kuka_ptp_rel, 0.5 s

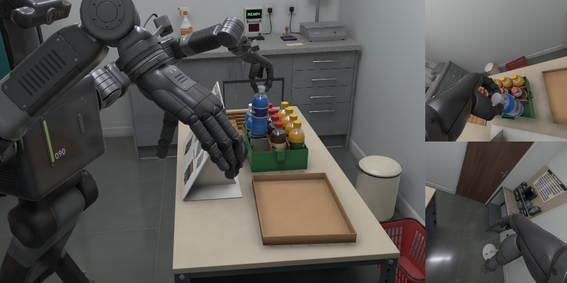R joints 113 39 -72 75 -103 96 -146, 551 -247 459, 0 0 -100, 100 0 0, 96, tips 15 -12 123, 21 106 124, 4 106 125, -13 107 122, -28 104 102. L joints 135 82 -115 102 64 -94 66, 413 543 303, 0 0 -100, -61 -80 0, 21, tips 15 -30 124, 23 -65 125, 6 -65 125, -11 -43 56, -22 -42 50. Torso joints 365. Base. Camera 782 -719 731, -36 83 -43, 92 38 -4

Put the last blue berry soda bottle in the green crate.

R: PTP_REL {A1 0.02, A2 0.07, A3 0.02, A4 0.14, A5 0.02, A6 0.04, A7 0.07}
L: PTP_REL {A1 -2.41, A2 1.80, A3 -0.62, A4 1.76, A5 -1.28, A6 2.22, A7 1.51}
L: GRIP(5.9)
